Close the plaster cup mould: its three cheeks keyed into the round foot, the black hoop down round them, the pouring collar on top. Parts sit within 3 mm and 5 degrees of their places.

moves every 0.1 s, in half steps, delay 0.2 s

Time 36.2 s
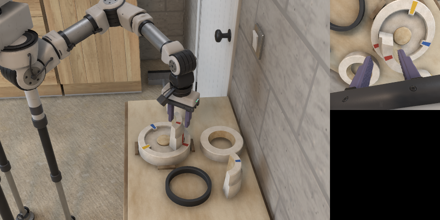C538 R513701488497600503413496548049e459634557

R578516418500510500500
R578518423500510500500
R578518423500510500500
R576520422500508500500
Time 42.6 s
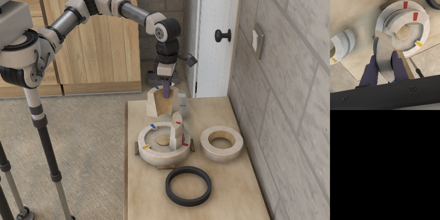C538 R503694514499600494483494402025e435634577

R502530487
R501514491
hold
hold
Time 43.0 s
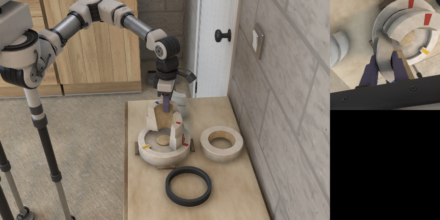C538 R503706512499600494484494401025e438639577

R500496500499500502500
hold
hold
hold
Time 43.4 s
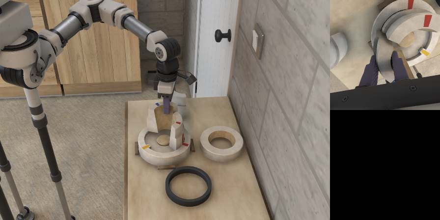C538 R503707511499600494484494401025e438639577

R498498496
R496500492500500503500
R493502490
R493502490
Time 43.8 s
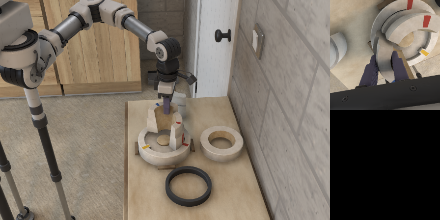C538 R503707511498600494484494401025e439639576

R497502490
R500504493
R501506496
R501508498
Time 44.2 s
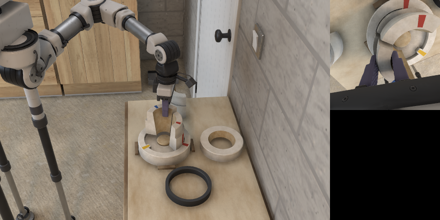C538 R502708509498600494484494401025e439639576

R500508500
R500508500
R498508499
R498510499
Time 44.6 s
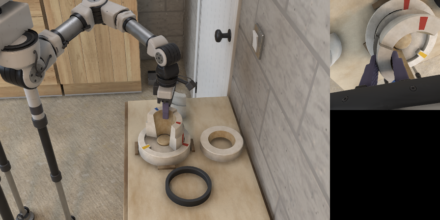C538 R502710508498600494484494401025e440640576

R500508500
hold
hold
R500500500500498500523
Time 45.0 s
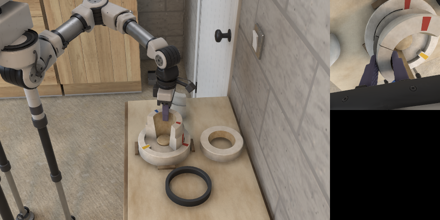C538 R502712508498600494484494401025e440641576

hold
hold
hold
hold
hold
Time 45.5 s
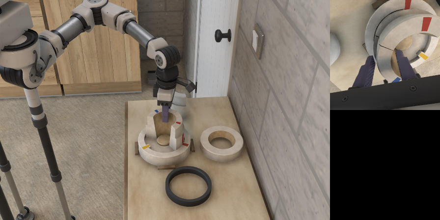C538 R502712508498600494485494401048e440641576

hold
R500478500
R500452503
R502436514503508500500
R503436530503520500500
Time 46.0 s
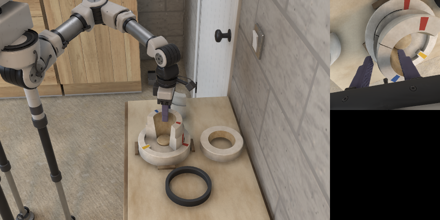C538 R502709508498600494485494401048e440641576

R508460555504536498500
R512490580507550497500
R512510593508558499500
R512516593507560497500
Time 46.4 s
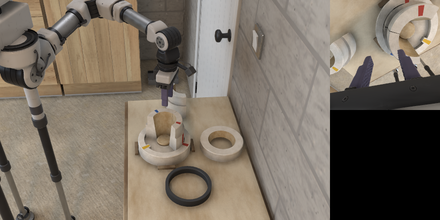C538 R503699517498600497466497406048e436635577

R513522588505558496500
R514524584506556495500
R512522573506548495500
R510520559505540496500
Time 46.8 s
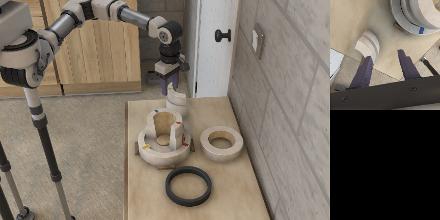C538 R506703538501600502427502432048e428640582

R507520542502530497500
R505518528501520498500
R502512514
hold
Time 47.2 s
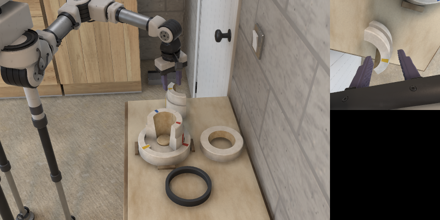C538 R508707547504600503414505450048e424643584

hold
hold
R499518502e498518503
R499538502
R499550502
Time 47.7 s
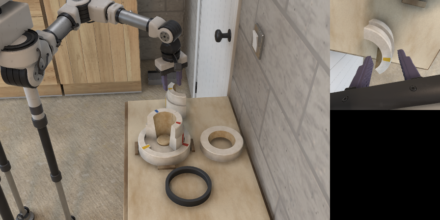C538 R508708548504600504413505451048e424644585

R500548500
R500538500500500497500
R500526500500500497460
R500514500500500500460
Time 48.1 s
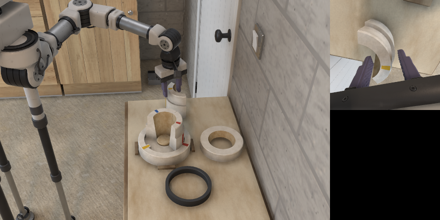C538 R508718549504600503413505451048e424650585

R500506500500500500460
hold
R500500500
R500500500500500500463
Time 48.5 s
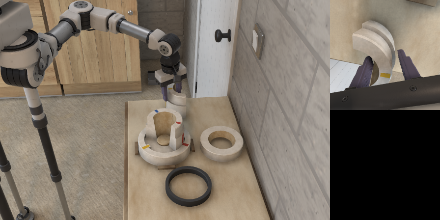C538 R508720549505600503413506451048e424651585

R500500500
hold
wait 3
R500490500
R500478500
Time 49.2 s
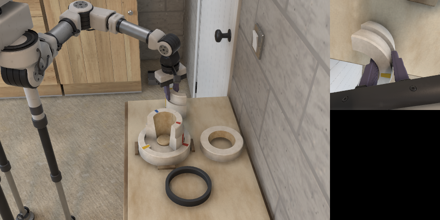C538 R508720549505600503413506451025e424651585

R502458501
R500448500
R500450500
R500462500
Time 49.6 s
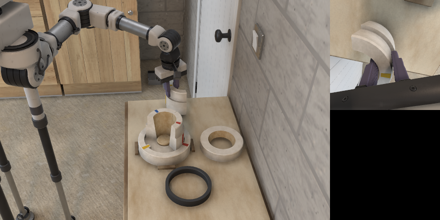C538 R508715549505600503413506451025e424649585

R500478500
hold
hold
hold
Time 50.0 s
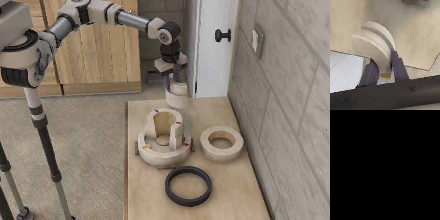C538 R508709549505600503413506451025e423645585

R497480488500498500500
R491462471500494500500
R488442455501492498500
R485432445500490500500
R483422438500490500500
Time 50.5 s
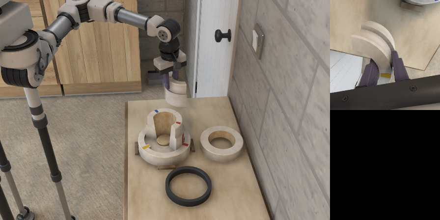C538 R507704545505600504414506449025e423643585

R481418434500490500500
R480420429500488500500
R479428423498486499500
R475454411498484499500
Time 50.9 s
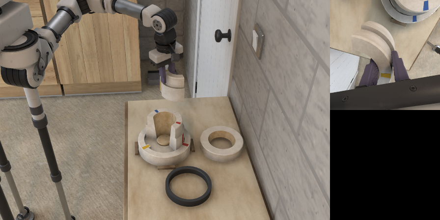C538 R502686530504600504419506442025e427631580

R472480401500484500500
R471496396500484500500e548482468
R471498396500482500500e559508469
R470498395500482500500e563508464
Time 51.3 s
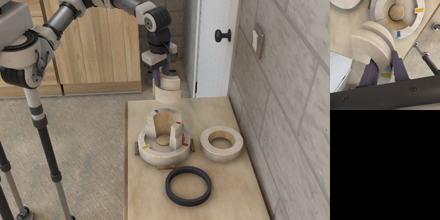C538 R498680512504600505425506434025e431626576

R470502397500482500500
R475520411498484499500
R480544432498488499500
R489572460
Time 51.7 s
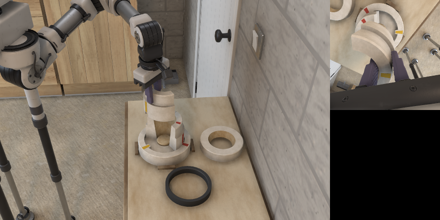C538 R491682489504600506436507423025e447625566

R496588485500498500500
R500584500
R503568507
R506546509
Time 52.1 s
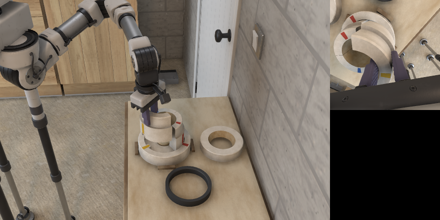C538 R490697483504600506438507422025e452628563

R507528510
R506512509
R502502504
hold
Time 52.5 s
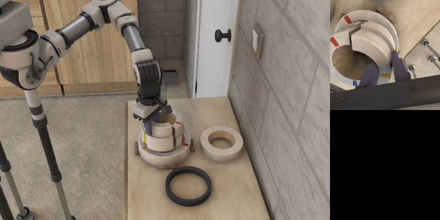C538 R491707485504600505438506422025e453634564

hold
R502498501
R504500505
R507502507
R507502507
R505502506
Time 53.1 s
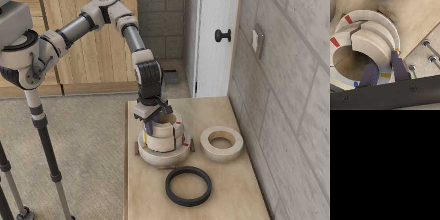C538 R491707486504600505438507422025e453634564

R504504505
R502506504
R502506501
R500508500
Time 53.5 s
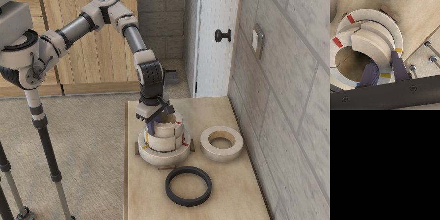C538 R493708487504600505438506422025e452635565

R500508500
R500510500
R500508500
R500504500
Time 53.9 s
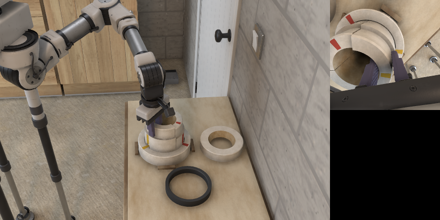C538 R493711487504600505438506422025e453636565

hold
R499500502
R499500502500500500500
R500502500500500500523
R500502500
R500500500
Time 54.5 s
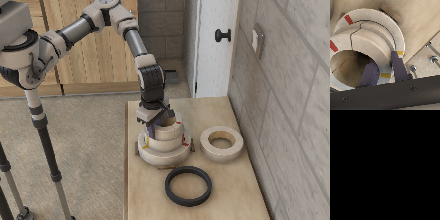C538 R493712487503600506438507422025e453637565

hold
hold
hold
hold
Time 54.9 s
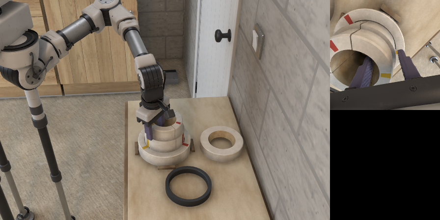C538 R493712487503600506438507422048e453637565

hold
R500480500
R501458498
R509444494500496500500
R525444486499492502500
R549464469499488502500
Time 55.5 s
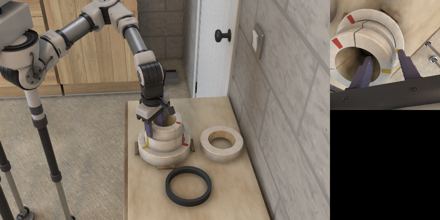C538 R493708487504600506438507422048e452635565

R569490451496484502486
R579506446496480502500
R579516448496480502500
R566540456497482500500
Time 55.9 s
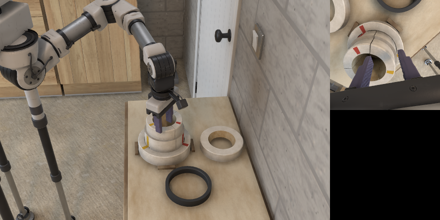C538 R502700481502600504445505417048e458632558

R552566466497486500500
R543580472497490500500
R540580475498490499500
R532570479498492499500
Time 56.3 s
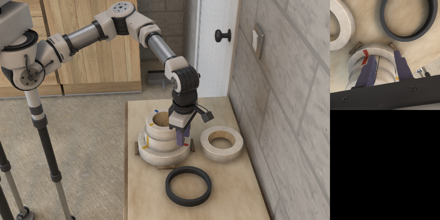C538 R516708472499600502456502410034e468638546

R524558483498494499500
R517544490498496499500
R509530494
R504516498
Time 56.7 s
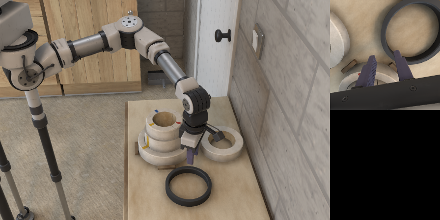C538 R523723467499600501462501408034e474647540

hold
hold
hold
R502516501
R502530501
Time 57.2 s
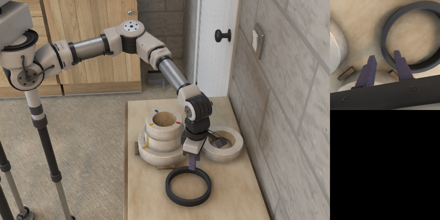C538 R525727466499600501463500407034e474649538

R502532501
R500522500500500500466
R500512500
hold
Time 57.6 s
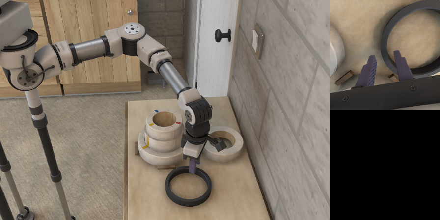C538 R525731466499600501462501407034e475652538

hold
hold
hold
hold
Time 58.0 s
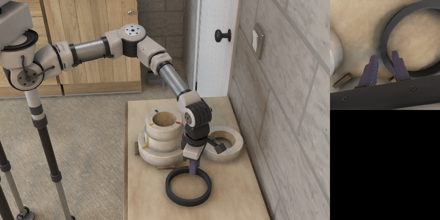C538 R525733466499600501462500407020e475653538

hold
hold
R500490500
R500478500
R500460500
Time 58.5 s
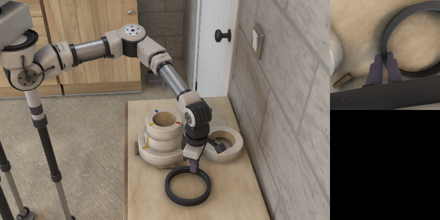C538 R525733466499600501463500407011e475653538

R498450499
R498454499
R500466500e498492503
R500484500
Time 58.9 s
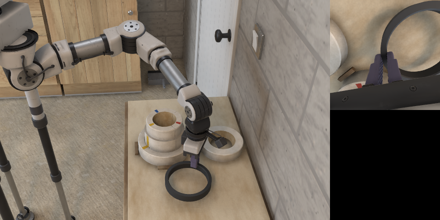C538 R525726466500600501462501407011e474649539

R500496500
hold
hold
R497480508
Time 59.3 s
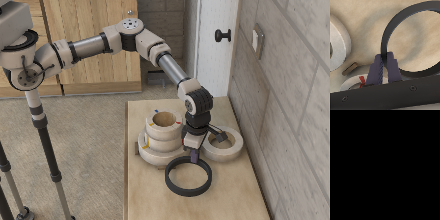C538 R525721466500600501462501407011e474647539

R493458517
R490438527
R488426533
R486414537
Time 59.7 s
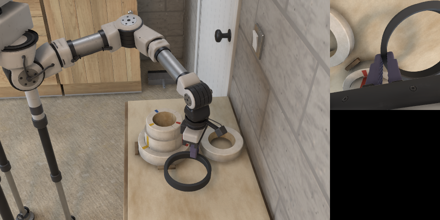C538 R524716469500600501462501407011e473645541

R482412542
R477434560
R470460579
R466480592
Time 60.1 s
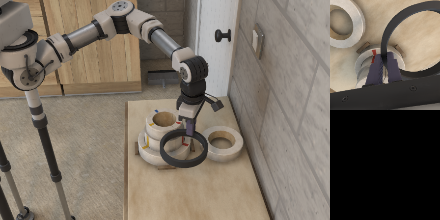C538 R520697479500600501462501407011e465634550

R464488595
R462494594
R466496589
R470498577
